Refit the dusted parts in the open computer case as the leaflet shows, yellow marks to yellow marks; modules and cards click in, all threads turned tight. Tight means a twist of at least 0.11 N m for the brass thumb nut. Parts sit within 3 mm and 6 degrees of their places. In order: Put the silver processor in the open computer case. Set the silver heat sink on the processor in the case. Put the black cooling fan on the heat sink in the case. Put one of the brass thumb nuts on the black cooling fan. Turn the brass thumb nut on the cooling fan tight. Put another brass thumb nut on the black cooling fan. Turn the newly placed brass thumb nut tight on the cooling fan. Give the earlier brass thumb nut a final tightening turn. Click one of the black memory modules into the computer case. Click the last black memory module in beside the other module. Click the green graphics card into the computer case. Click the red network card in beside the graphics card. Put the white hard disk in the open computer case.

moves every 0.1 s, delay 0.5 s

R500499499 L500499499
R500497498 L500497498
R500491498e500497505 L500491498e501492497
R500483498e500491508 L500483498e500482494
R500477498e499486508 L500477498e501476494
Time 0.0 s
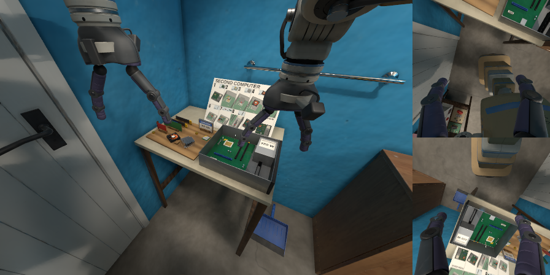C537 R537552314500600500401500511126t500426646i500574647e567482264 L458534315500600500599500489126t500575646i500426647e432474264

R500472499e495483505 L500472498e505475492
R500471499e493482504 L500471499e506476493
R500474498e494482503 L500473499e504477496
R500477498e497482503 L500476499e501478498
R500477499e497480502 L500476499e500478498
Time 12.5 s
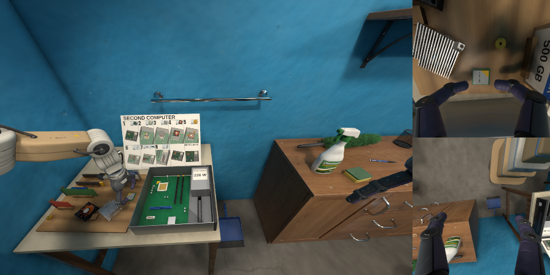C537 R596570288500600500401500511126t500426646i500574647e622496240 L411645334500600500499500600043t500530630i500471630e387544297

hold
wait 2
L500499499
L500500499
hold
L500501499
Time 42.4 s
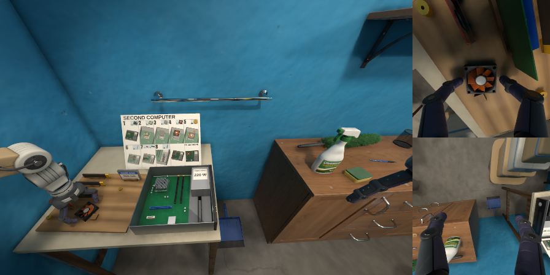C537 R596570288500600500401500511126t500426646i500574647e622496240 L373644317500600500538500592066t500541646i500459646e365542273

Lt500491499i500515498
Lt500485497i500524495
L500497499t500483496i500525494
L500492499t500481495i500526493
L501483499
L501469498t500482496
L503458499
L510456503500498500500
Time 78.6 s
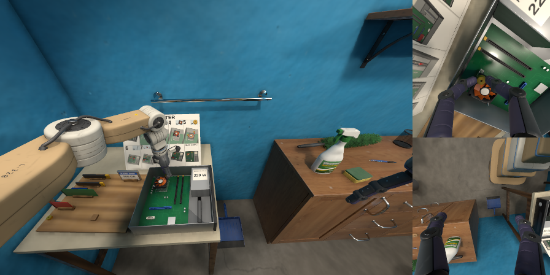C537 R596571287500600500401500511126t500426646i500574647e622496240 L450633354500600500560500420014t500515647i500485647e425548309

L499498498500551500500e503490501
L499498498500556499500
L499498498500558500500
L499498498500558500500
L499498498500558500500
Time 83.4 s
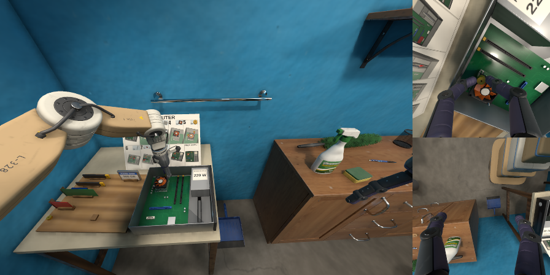C537 R596571288500600500401500511126t500426646i500574647e622496240 L450633354500600500560500420017t500517646i500483646e427535309

L499499498500442500500
L499499498500441500500
L499499498500441500500
L499499498500442500500
L499499498500442500500e505506501
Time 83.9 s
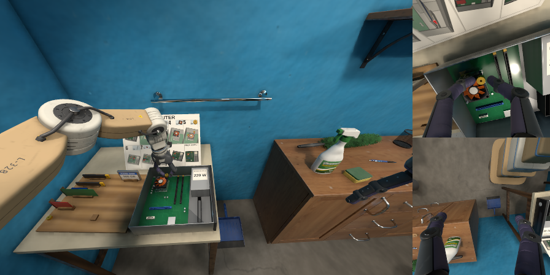C537 R596571287500600500401500511126t500426646i500574647e622496240 L450633354500600500599500489021t500519646i500481647e426538310

L499499498500441500500
L499499498500441499500e503502501
L499499498500441500500e504500499
L499498499500442500500e505498500
L499499498500442500500
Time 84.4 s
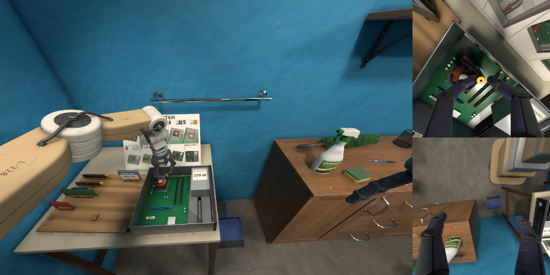C537 R596570287500600500401500511126t500426646i500574647e622496240 L450633354500600500560500580021t500519646i500481647e425544309

L499498498500442500500e504501500
L499499498500442500500
L499498498500442500500e504500500
L499499498500441499500e501499499
L499499498500442499500e502498501
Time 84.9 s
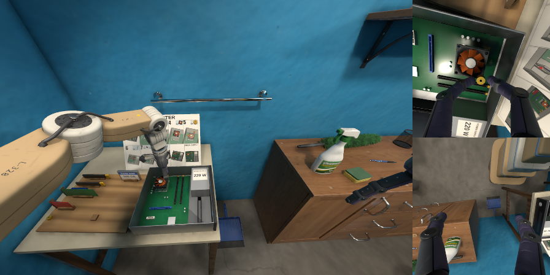C537 R596571287500600500401500511126t500426646i500574647e622496240 L450633354500600500460500592021t500519646i500481647e425544309

L499499498500441500500
L499499498500441500500e504502500
L499499498500441500500
L499498498500442500500e504500500
L499499498500442499500e502499501
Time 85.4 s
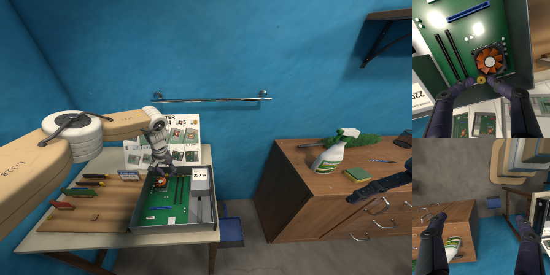C537 R596570287500600500401500511126t500426646i500574647e622496240 L450633354500600500401500512021t500519646i500481647e425544309

L499498498500442499500
L499499498500442500500e503502499
L498499498500442500500
L499498498500443500500
L498499498500453500500
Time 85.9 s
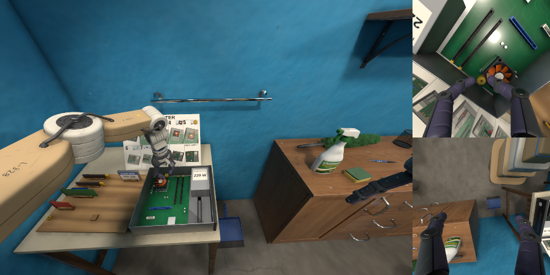C537 R596571287500600500401500511126t500426646i500574647e622496240 L450633354500600500441500420021t500519646i500481647e426545309

L499499498500467500500
L499499498500482500500
L499498498500493500500
hold
hold
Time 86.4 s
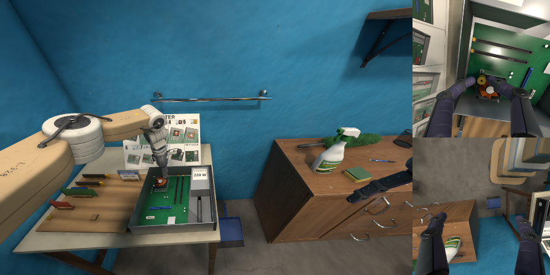C537 R596570287500600500401500511126t500426646i500574647e622496240 L450632354500600500538500407021t500519646i500481647e425546309

L499499498
hold
L499500497
hold
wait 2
L499499498500497500500t500494500i500505500
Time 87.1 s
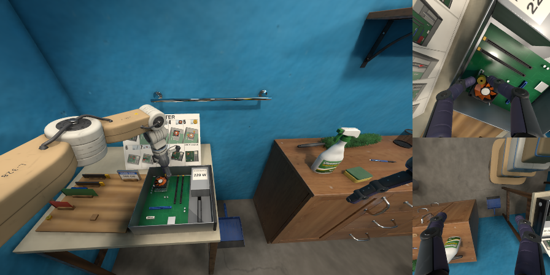C537 R596570287500600500401500511126t500426646i500574647e622496240 L450633354500600500558500418021t500519646i500481647e426547309

L499499498500495500500
Lt500494500i500505500
L499498498t500499499i500505500
L499498498501502500500t500496498i500504498
L499499498501506500500t500492497i500510496
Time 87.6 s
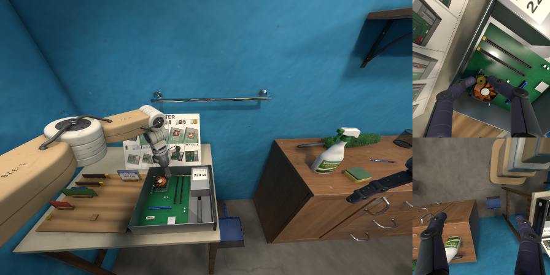C537 R596570287500600500401500511126t500426646i500574647e622496240 L450633354500600500558500419021t500519646i500481647e425547309

L499499498500515500500t500488495i500515493
L499498498500526500500i500514494
L499498498500541500500t500489496e503492500
L499498498500552500500i500514494
L499498498500558500500
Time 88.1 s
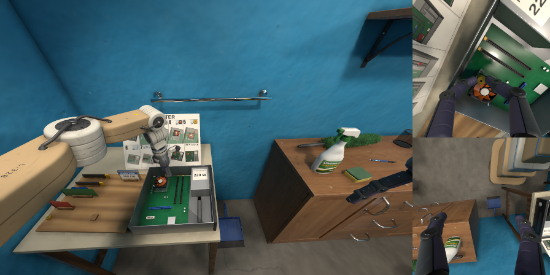C537 R596570287500600500401500511126t500426646i500574647e622496240 L450633354500600500560500420013t500515646i500486647e425547309

L499498499500560500500
L499498499500559500500
L499498499500560500500
L499498498500560500500e504488499
L500498498500559500500
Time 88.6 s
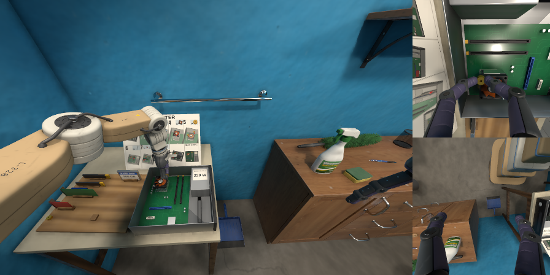C537 R596570287500600500401500511126t500426646i500574647e622496240 L450633354500600500498500400011t500513646i500486646e425545309

L500498498500560500500e505494500
L500498498500560500500e503501499
L500498498500560500500
L500498498500559500500e503503500
L500498498500559500500
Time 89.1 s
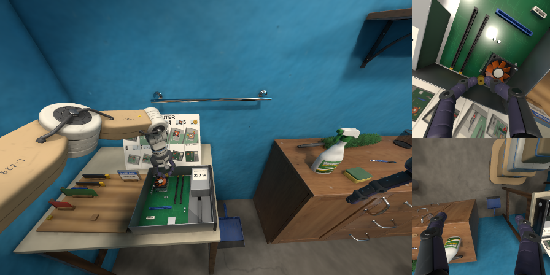C537 R596570287500600500401500511126t500426646i500574647e622496240 L450633354500600500411500454011t500513646i500486646e426540310

L499498498500559500500e502503500
L500498498500559500500
L499498498500560500500e502504500
L499498498500559500500
L499498497500560500500e501504500
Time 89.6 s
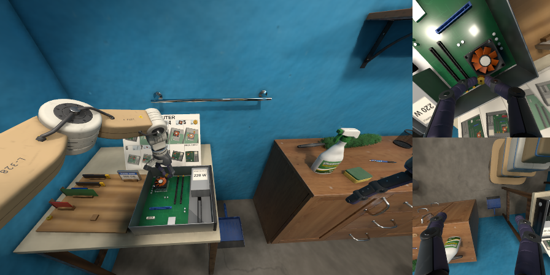C537 R596571287500600500401500511126t500426646i500574647e622496240 L450634354500600500417500556011t500513646i500486646e426538309

L499498497500561500500
L499499498500559500500e504501500
L499498498500559500500e504502500
L499498498500559500500e503504500
L499498498500560500500e503503500
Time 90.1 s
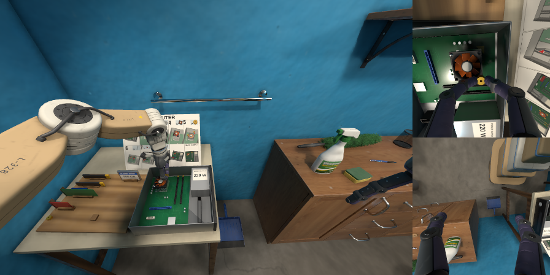C537 R596571287500600500401500511126t500426646i500574647e622496240 L450634354500600500509500600011t500513646i500486646e426538309

L499498498500560500500e503502500
L499498498501559500500
L499498498501558500500
L499498498500547500500
L499498498500534500500
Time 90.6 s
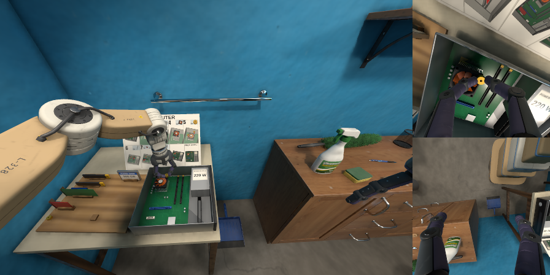C537 R596570287500600500401500511126t500426646i500574647e622496240 L450633354500600500592500540011t500513646i500486646e426538309

L499498498500519500500
hold
hold
hold
hold
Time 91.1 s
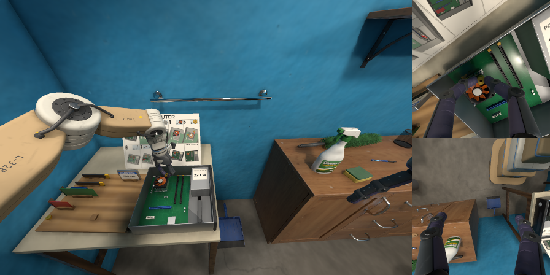C537 R596570287500600500401500511126t500426646i500574647e622496239 L450633353500600500586500449011t500513646i500486646e427535309

hold
L499497499
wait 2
Lt500492497i500511496
L499496499t500497499i500504499
Lt500501500i500499500
Lt500503500i500497500
Lt500505499i500495499
L499498498
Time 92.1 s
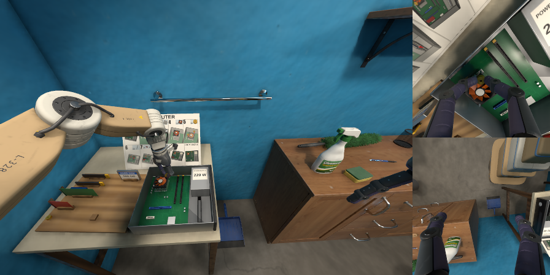C537 R596570287500600500401500511126t500426646i500574647e622496239 L450633353500600500580500440011t500513646i500486646e427534309

L499495498t500504500i500498500
L499489498t500502500
L499481498
L499476498
L499478499
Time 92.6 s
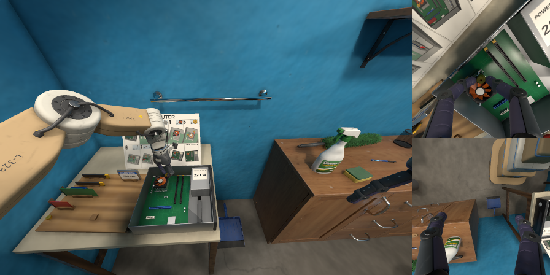C537 R596570287500600500401500511126t500426646i500574647e622496240 L450632354500600500580500440019t500517646i500482646e427534309

L498484499
L498492499t500499500
L499497498
hold
hold
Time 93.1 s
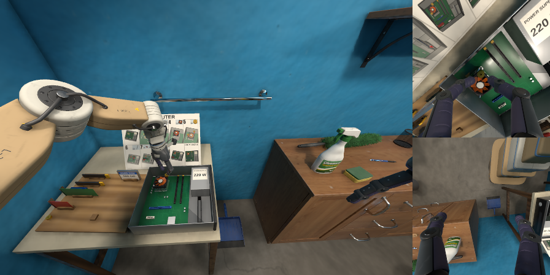C537 R596570287500600500401500511126t500426646i500574647e622496240 L450624354500600501580501440023t500520646i500481647e426529309

hold
hold
L499499499
hold
L499500499
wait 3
L493499497500496500500t500503500i500497500
L486499494500489500500
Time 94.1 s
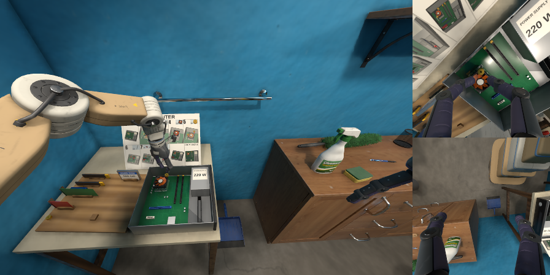C537 R596570287500600500401500511126t500426646i500574647e622496240 L450622354500600500580500440022t500519646i500481647e426527308

L475499490500479500500t500503500
L465500485500469500500i500499500
L453501480500458499500e449510492
L444501478500450499500e441514486
L437502476500446500500
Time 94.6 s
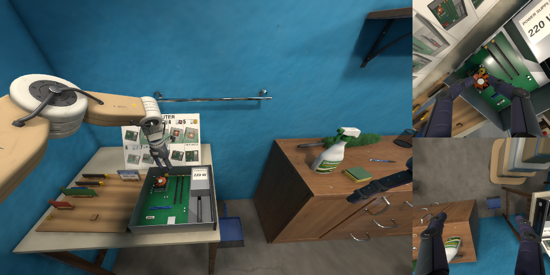C537 R596570287500600500401500511126t500426646i500574647e621496240 L448622353500600500582500443025t500521646i500480647e425527308

L438503475499446500500
L440501476499445500500e456505474
L440501476499444500500e459505471
L440501476500445500500e464507470
L438502475500444500500
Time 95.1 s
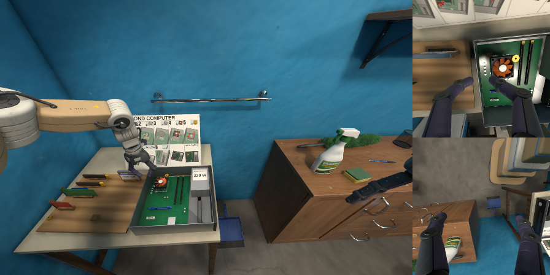C537 R596571287500600500401500511126t500426646i500574647e622496240 L426624345500600501600500509028t500523646i500478647e402530304

L439502475499444500500
L440502476499444500500
L440501476499444501500
L441501476500446501500
L440501476500445501500
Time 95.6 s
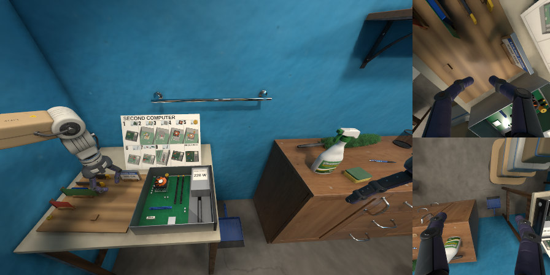C537 R596571288500600500401500511126t500426646i500574647e622497240 L395625333501600501547499588028t500523646i500478647e377534288

L442501477500447501500
L448501479500452501500
L457503482500459501500
L470509488500472501500
L480516491500481501500
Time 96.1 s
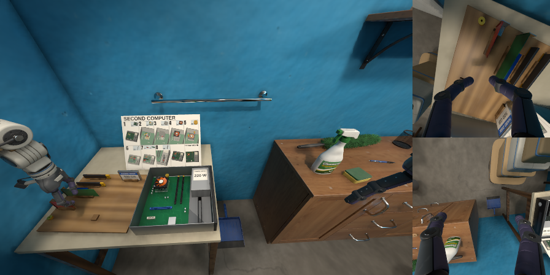C537 R596571288500600500401500511126t500426646i500574647e622496240 L363627320501600500450500587028t500523646i500478647e364539272

L491517496500491501500
L497515498
L501508499
hold
hold
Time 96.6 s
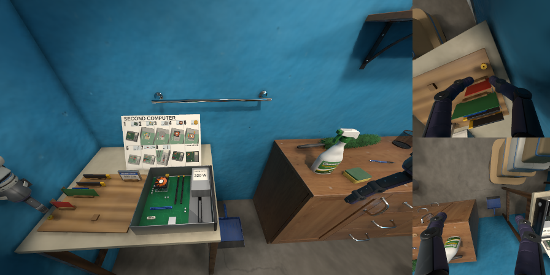C537 R596571288500600500401500511126t500426646i500574647e623496241 L341631312501600500405500532028t500523646i500478647e362542266

hold
hold
hold
hold
L502498499
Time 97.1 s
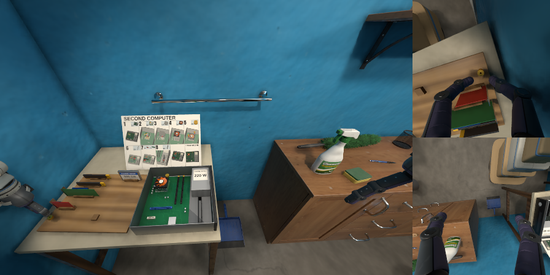C537 R596571288500600500401500511126t500426646i500574647e623496241 L339637311500600500404500527028t500523646i500478647e362544268

L503497500
hold
L501498499
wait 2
L501502499
L502507499
L502514499
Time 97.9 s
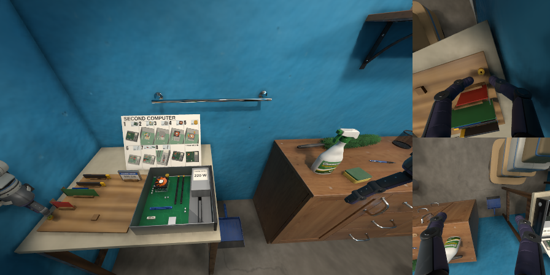C537 R596571288500600500401500511126t500426646i500574647e622496241 L339636311500600500404500527028t500523646i500478647e362544268

L501518499
L501517499
L501512499
L501505499
hold
hold
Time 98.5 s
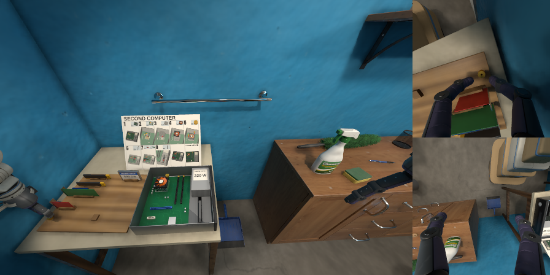C537 R596571288500600500401500511126t500426646i500574647e622496241 L340641311500600500404500527028t500523646i500478647e363546269

L501498499
hold
hold
L500499498t500495500i500505500
hold
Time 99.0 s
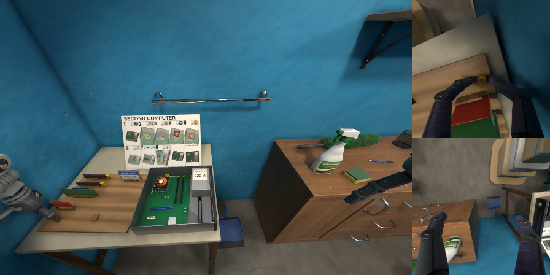C537 R596571288500600500401500511126t500426646i500574647e623496241 L340646311500600500404500527028t500523646i500478647e364548270

L500499498t500495500i500505500
Lt500495500i500505500
Lt500495500i500505500
Lt500495500i500505500
Lt500498499i500503499
Lt500495497i500509496
Lt500491496i500515494
Lt500489496i500516493
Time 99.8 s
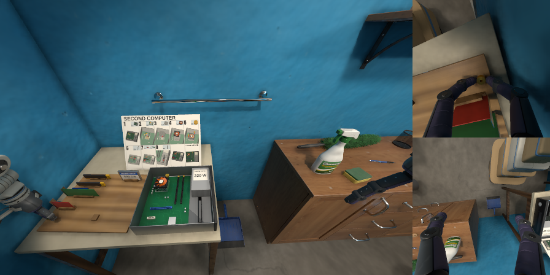C537 R596571288500600500401500511126t500426646i500574647e623496241 L339646311500600500404500527017t500517646i500483647e364548270

L501494499
L501488499
L501476499
L501462499
L506456500500497500500
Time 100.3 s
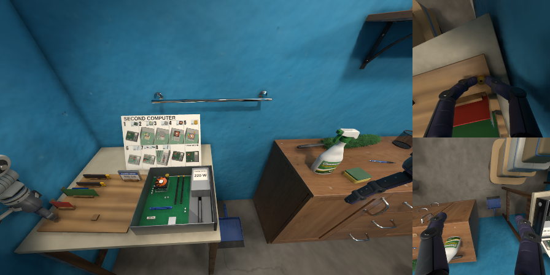C537 R596571288500600500401500511126t500426646i500574647e622496241 L339646311500600500404500527011t500514646i500486646e364548270

L514457502500492500500
L527468506499484499500
L541481511499474499500
L553492515499467500500
L561497517499462500500e507494516
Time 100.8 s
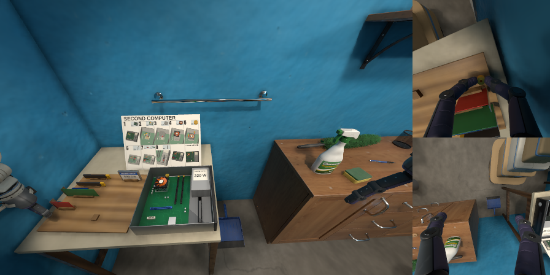C537 R596571288500600500401500511126t500426646i500574647e623496241 L339638311500600501404500527011t500514646i500486646e362545267

Re499501501 L565498518500459499500e512489523
L565497518500459499500e515489528
L567498518500458499500e519490532
L567499517500458499500e524492535
L566498517500459499500e528491536
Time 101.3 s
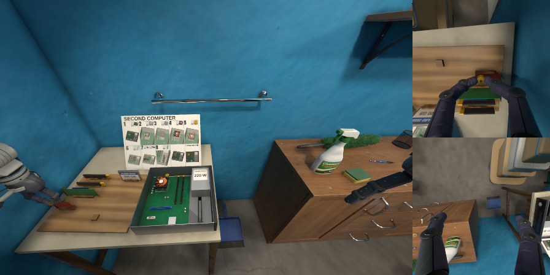C537 R596571288500600500401500511126t500426646i500574647e622496241 L355624316499600500400499493011t500514646i500486646e362541266

L567498518500458499500e534491538
L566498519500458499500e539495538
L564499518500459499500e542498535
L564499517500459499500e547499533
L560499516501461499500e545502527
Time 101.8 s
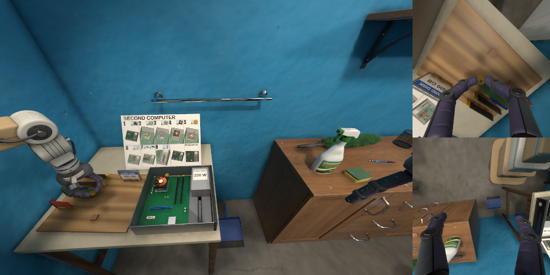C537 R596570288500600500401500511126t500426646i500574647e622496240 L388623326499600500431499428011t500513646i500486646e370535280

L550501513501468499500
L536506509501477499500
L522511505500485499500
L509515502500493500500
L501512500
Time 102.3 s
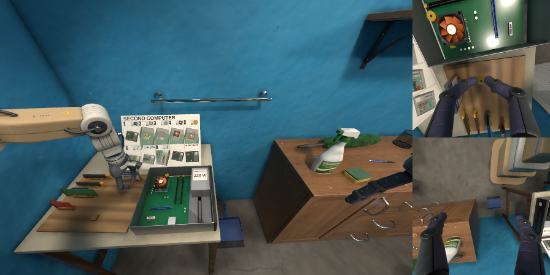C537 R596571288500600500401500511126t500426646i500574647e622496240 L421624336500600499497499400011t500513646i500486646e390533298

L499505499501500500500
hold
hold
hold
hold
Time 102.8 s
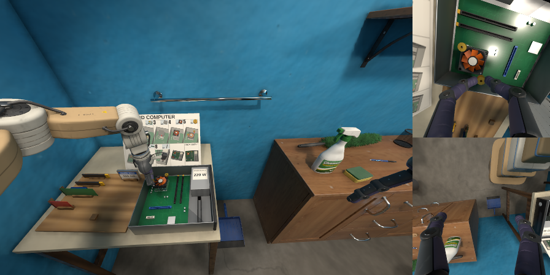C537 R596569287500600500401500511126t500426646i500574647e621496240 L438627340500600499534499406011t500513646i500486646e404536305

hold
L499499499
hold
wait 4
L499499499
hold
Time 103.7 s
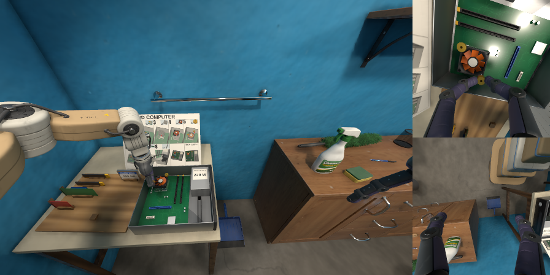C537 R596569287500600500401500511126t500426646i500574647e622496240 L438629341500600500534500406011t500513646i500486646e404537305

L499499498
L499499498
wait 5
L499499499
L500501499
L500502499
L500502499
L500502499
L500503498
L499504498
L499504499
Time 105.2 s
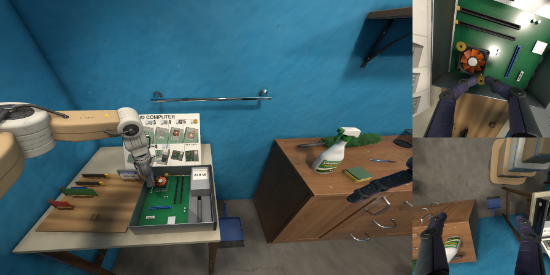C537 R596569288500600500401500511126t500426646i500574647e622496240 L438629340500600500534500406011t500513646i500486646e404538305

L499502499
L500500499
hold
hold
L500499499500512500500
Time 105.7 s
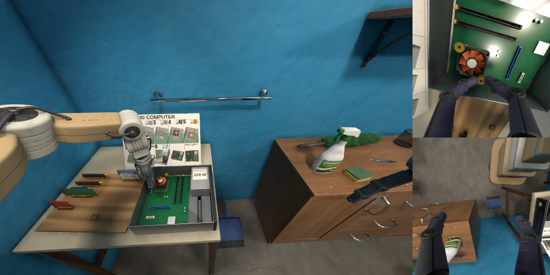C537 R596569287500600500401500511126t500426646i500574647e622496240 L438631340500600500534500406011t500513646i500486646e404539305

L500499499500526500500
L500499499500543500500i500514495
L500499498500554499500e504490501
L500499498500560499500
L500499499500560500500
L500499499500561500500
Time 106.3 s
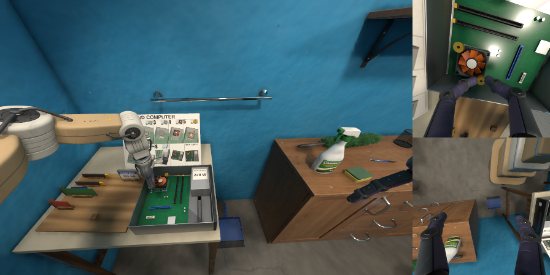C537 R596569288500600500401500511126t500426646i500574647e622496240 L438632341500600500529500404011t500513646i500486646e404539306

L500499499500560500500
L500499499500562500500e502499501
L500499498500561500500
L500499498500560500500e501502501
L500498498500560500500
